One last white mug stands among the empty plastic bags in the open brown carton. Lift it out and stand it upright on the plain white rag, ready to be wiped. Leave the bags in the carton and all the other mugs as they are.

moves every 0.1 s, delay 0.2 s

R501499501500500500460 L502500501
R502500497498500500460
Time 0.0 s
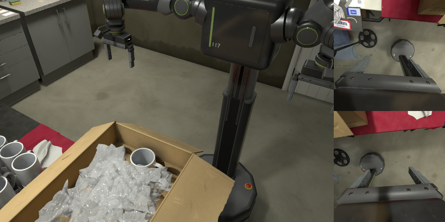C539 R454637498500600500416500554110e446591570 L610623409500600500416500554110e658516431

R502500490496499500460
R504502478492498501500
R505504466488498501500
R506504456485498501460
R507504449484498501460
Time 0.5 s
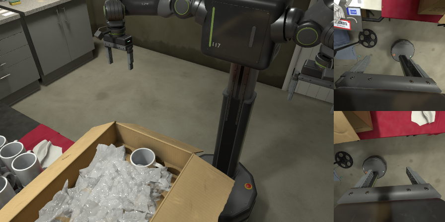C539 R455637493500600493415503552096e445600567 L611623409500600500416500554110e657516431

R508505446484498502460
R509504446484498502472
R510503448485498502500
R509503449486499502500
R509504449487499503500
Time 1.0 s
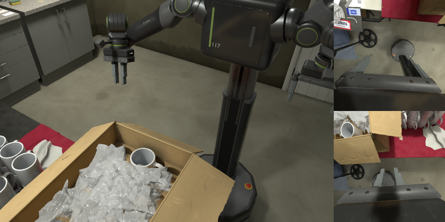C539 R458640462499593462412517545025e449632542 L610623408500600500416500554110e657516431

R509504449489499503500
R509504449491500503500
R510504449493501504500
R511505451496501504500
R511506453499501504500
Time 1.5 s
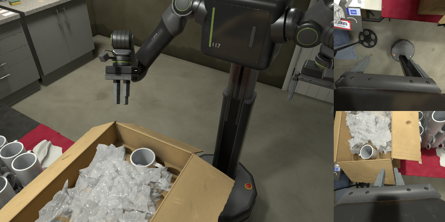C539 R463643433495583444411522540025e467652513 L611623408500600500416500554110e658516431

R511508454503502505500
R513510456507503505500
R513512462511503504500
R512514470515503503500
R509517481516502502500
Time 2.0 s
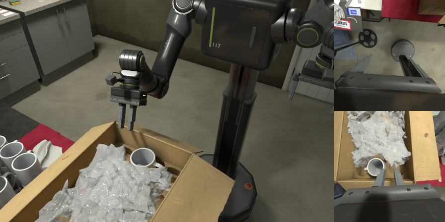C539 R470648406488585449411513544025e492655484 L611623408500600500416500554110e658516431

R506519491515501500500
R503518498512501499500
R501513502507501499500
R500507503503500499500
hold
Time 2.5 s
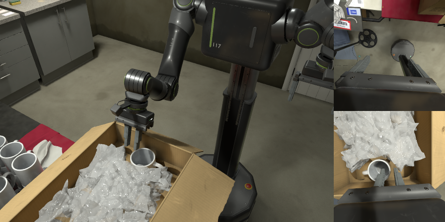C539 R475657398486596474412500548025e501647469 L611623408500600500416500554110e658516431

hold
R499500501500500500500
hold
R499501502
R500506502
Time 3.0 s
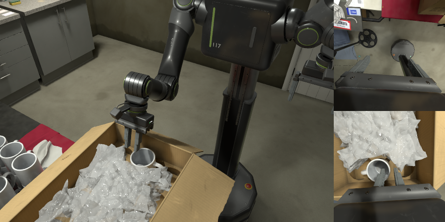C539 R474658398487596476412500547025e501647469 L611623408500600500416500554110e658516431

R500514501
R500520500
R500523500
R499522501
R499517501500500500500
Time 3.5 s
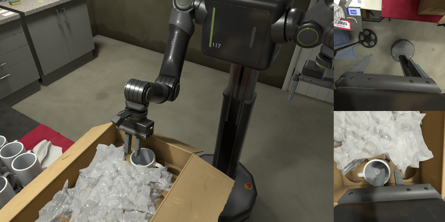C539 R474666398487596476412500548025e503649471 L611623408500600500416500554110e658516431

R500511501
R500506501
hold
hold
hold
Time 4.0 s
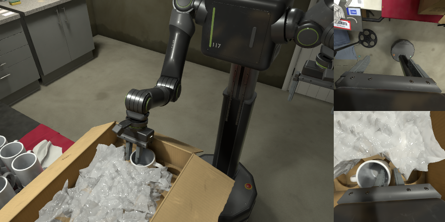C539 R474673397487596476412500548025e504651473 L611623408500600500416500554110e658516431

hold
R500499502
R500498503
hold
hold
R500499502500500500475
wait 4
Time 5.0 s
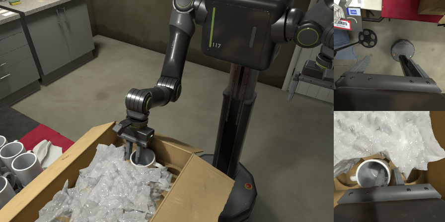C539 R474673398487596476412500548025e504651473 L611623408500600500416500554110e658516431

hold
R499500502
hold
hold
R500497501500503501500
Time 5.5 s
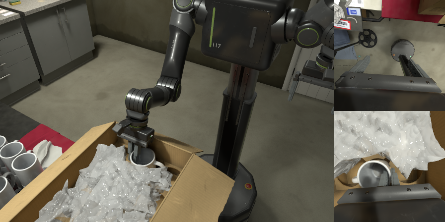C539 R474673398487596476412500548008e504651473 L611623408500600500416500554110e658516431

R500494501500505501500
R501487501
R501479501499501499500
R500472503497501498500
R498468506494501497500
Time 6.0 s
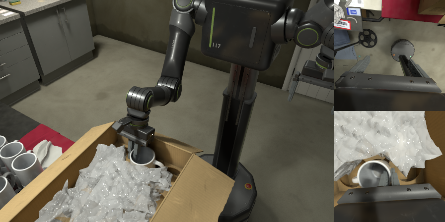C539 R475669397485596477414499552008e505651472 L611623408500600500416500554110e658516431

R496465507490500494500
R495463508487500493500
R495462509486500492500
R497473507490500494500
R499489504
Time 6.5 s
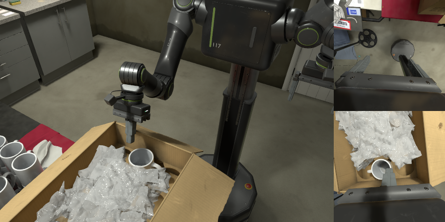C539 R473650400493592461416516551000e496648473 L611623408500600500416500554110e658516431

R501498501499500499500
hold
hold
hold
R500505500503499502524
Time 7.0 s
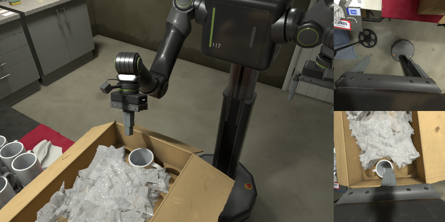C539 R473646401497589455416523550000e491648475 L611623408500600500416500554110e658516431

R500512498506498504500
R500519495510498506500
R501526494513497507500
R501530495512497507500
R500531497508498505500
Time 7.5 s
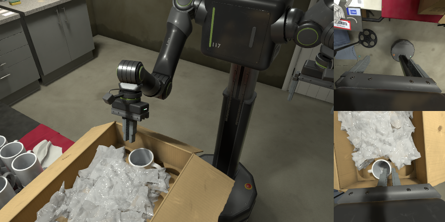C539 R473653399492594466414511549019e495647472 L611623408500600500416500554110e658516431

R499529500504499503500
R499525502
R500520502
R500516502
R500510501
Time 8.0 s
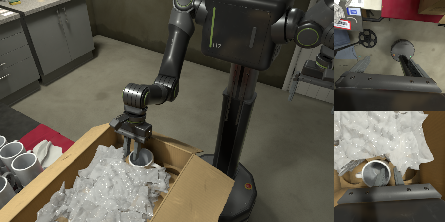C539 R473669397487596476412500547024e502649471 L611623408500600500416500554110e658516431

R500506501
hold
hold
R499499502
hold
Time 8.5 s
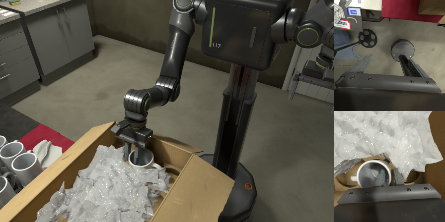C539 R473673397487596476412500547024e503651473 L611623408500600500416500554110e658516431

hold
hold
R500499501500500500476
hold
R500499502
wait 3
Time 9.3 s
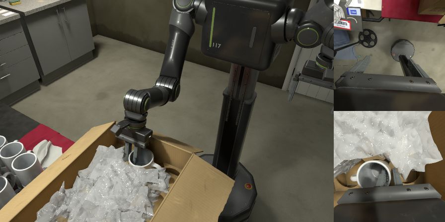C539 R473673397487596476412500547011e503651473 L611623408500600500416500554110e658516431

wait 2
R501497501
R502493499
R502485499
R501478500
R500471502499500499500
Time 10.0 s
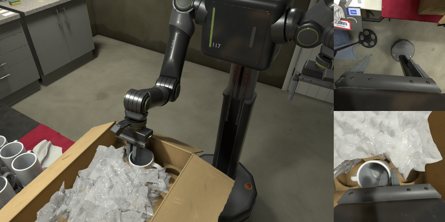C539 R473672397487596476412500548008e503650472 L611623408500600500416500554110e658516431

R499465503498500498500
R497463505494500494500
R495463507489500490500
R493464508487500489500
R493465508487501488500
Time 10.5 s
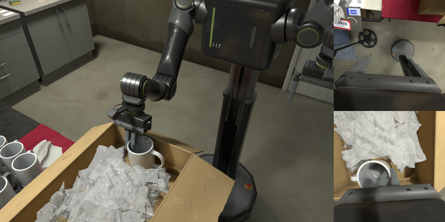C539 R473656397491596472412505547008e498646469 L611623408500600500416500554110e658516431

R494468507488500488500
R496473506489500490500
R498480504492500493500
R499487503495500495500
R500493502
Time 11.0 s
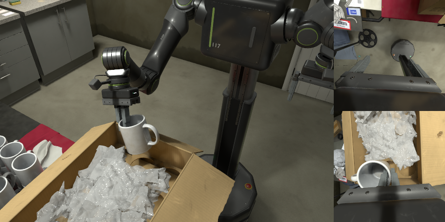C539 R470639400509587451416533543008e481643477 L610623408500600500416500554110e658516431

R500497502
hold
hold
R494496505499502501500
R486494509499504502500
R474492516499507503500
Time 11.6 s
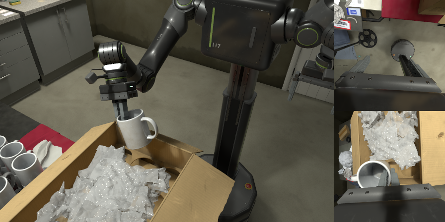C539 R470636400513584448418538542008e478642478 L611623408500600500416500554110e658516431

R464490522499510505500
R457489527500512506500
R454491531501513505500
R455495533503513504500
R456499534504513503500
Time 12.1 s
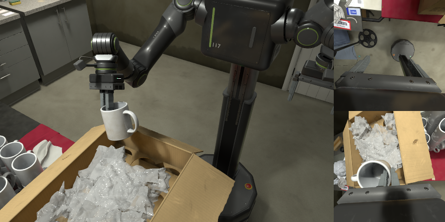C539 R454632409497585447422532554008e468640486 L611623408500600500416500554110e658516431

R457503533505513501500
R457506533506513500500
R458509534507513500500
R459511533508513499500
R459513532508513498500
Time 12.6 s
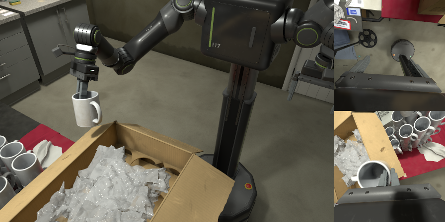C539 R429633427482589458437522574008e455634502 L610623408500600500416500554110e658516431

R459515531508512498500
R459516530508512498500
R460516529508513498500
R460516529507513499500
R460517528506512499500
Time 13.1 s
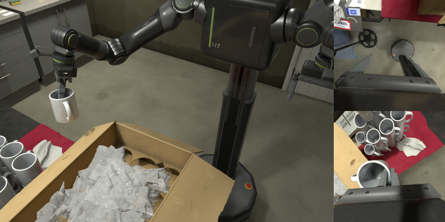C539 R405642444477595478458511590008e448629511 L610623409500600500416500554110e658516431

R460517528505512499500
R461517527503512499500
R462517527502512500500
R464516526501511501500
R468514523500510502500
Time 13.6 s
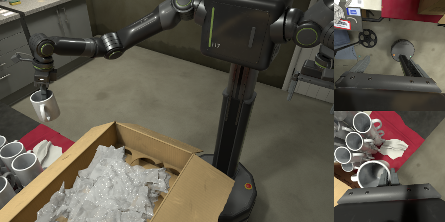C539 R384652459477597494479501598008e445622512 L610623409500600500416500554110e658516431

R473512520499509503500
R479509516498507503500
R485506513498506503500
R491503509499504502500
R495500505499502501500
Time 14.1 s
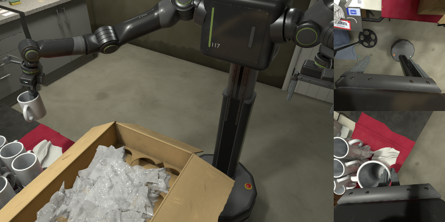C539 R364663472474597500500500600008e442614509 L610623409500600500416500554110e658516431

hold
R502498500
R503498500500500501500
hold
hold
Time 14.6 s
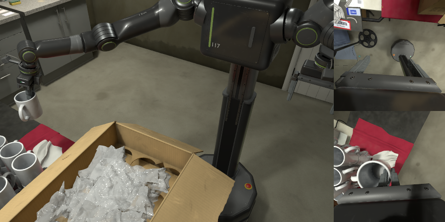C539 R360664475473596500504501600008e442611507 L610623409500600500416500554110e658516431

hold
hold
R504496500
R505496499
R505496500
hold
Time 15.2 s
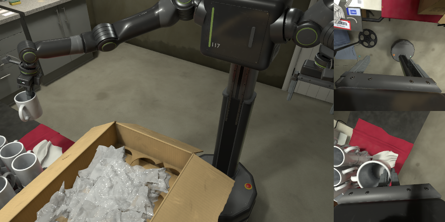C539 R360664475472596501504501600008e442611507 L610623409500600500416500554110e658516431

hold
hold
hold
R503499501 L503502500
R503503501e500505498 L503505501e495504499
R503508501e500510498 L503509501e497510500
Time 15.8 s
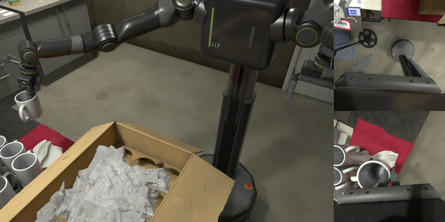C539 R361664475472596501504500600008e442612508 L610623409500600500416500554110e658516431

R503511501e500513497 L503513501e497514500
R503514500e500516497 L503517500e496516499
R503519500e500519496 L503522500e494519498
R503523501e501520496 L503525501e492520496
R502522501e501519496 L503525501e492519496
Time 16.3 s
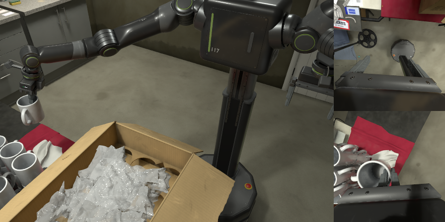C539 R361671475472596501504501600008e442619508 L610629409500600500416500554110e658523431

R503520501e500519496 L503523501e493519497
R503518500e500519497 L503521501e495519498
R503517500e500518497 L503520501e496519499
R503517501e500518497 L503520501e496519499
R502518501e500518497 L503520500e495519499
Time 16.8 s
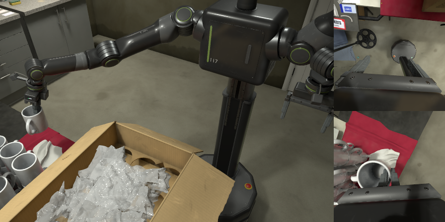C539 R361684475472596501504500600008e442631508 L610643409500600500416500554110e657534430

R502517501e500518497 L503519500e496519500
R502518500e500519497 L503520501e496519499
R503518501e500519497 L503521501e495519498
R503517501e500518497 L503521501e495519498
R502516500e500518497 L503519501e496519500
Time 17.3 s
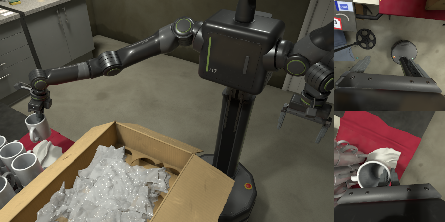C539 R361696475472596501504501600008e442642508 L610654409500600500416500554110e657546430

R502517500e500519497 L503519501e496519500
R503518501e500519497 L503520500e495519499
R503518501e500519497 L502521500e494519498
R502518500e500519497 L502521501e495519499
R502518500e500519497 L503520501e497520500
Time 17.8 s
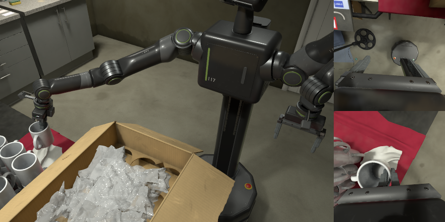C539 R361707475472596501504500600008e442654508 L610666409500600500416500554110e657557430

R503518501e500519498 L503520501e497520499
R503518501e500519498 L503521500e495519498
R502517501e500518497 L503520500e495519499
R502517500e500518497 L502519500e496519500
R502518500e500519497 L502520501e496519499
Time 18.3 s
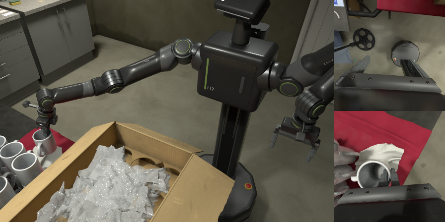C539 R361719475472596501504501600008e442666508 L610678409500600500416500554110e656569430

R502517501e500519498 L503520501e497519499
R503514501e500518499 L503517501e499519501
R503510501e499517499 L503513501e501518503
R502505500e500510498 L502508501e499511502
R502501501
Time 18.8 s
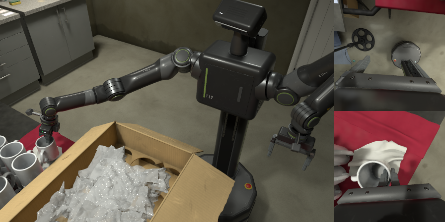C539 R361730475472596501504500600008e442677508 L610688409500600500416500554110e657581430

L503501500
hold
hold
L502500501
hold
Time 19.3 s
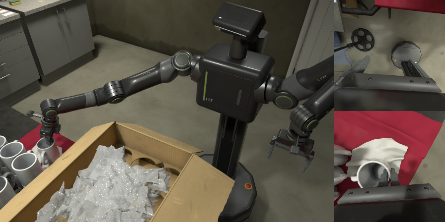C539 R361731475472596501504501600008e442680508 L610690409500600500416500554110e658584431

R502500500
R502502500
R503502500
R503502500
R502503501
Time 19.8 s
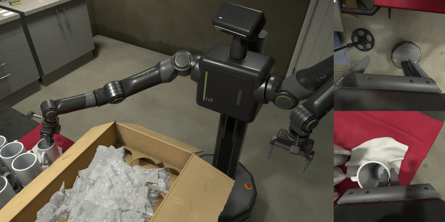C539 R361733475472596501504500600008e442680507 L610690409500600500416500554110e658584431

R502503501
R502503501
R502505501
R502498501500500500500
hold
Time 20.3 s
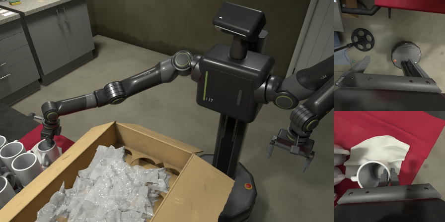C539 R361735475472596500504501600008e442680507 L611690409500600500416500554110e658584431

hold
hold
hold
hold
R502499501500500500540
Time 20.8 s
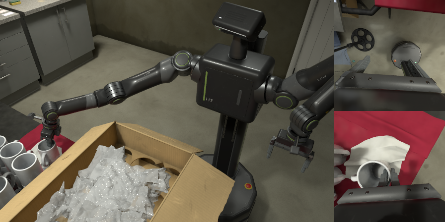C539 R361734475472596500504501600008e442681507 L610690409500600500416500554110e658584431

R502499501500500500540
R503499501500500500540
R503499501500500500540
R502499501500500499540
R502498501500500500539
hold
R502499501
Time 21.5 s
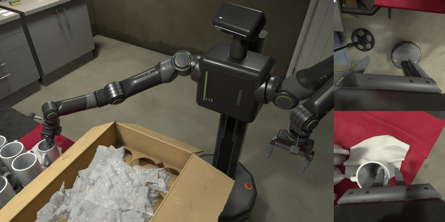C539 R361735475472596500504501600028e442680507 L610690409500600500416500554110e658584431

hold
hold
hold
R502494501
R502487501
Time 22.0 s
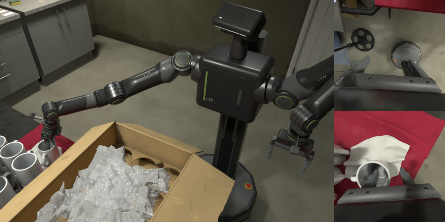C539 R361735475472596500504501600060e442681508 L610690409500600500416500554110e658584431

R502477501
R502468501
R504460504
R506457508
R509461513
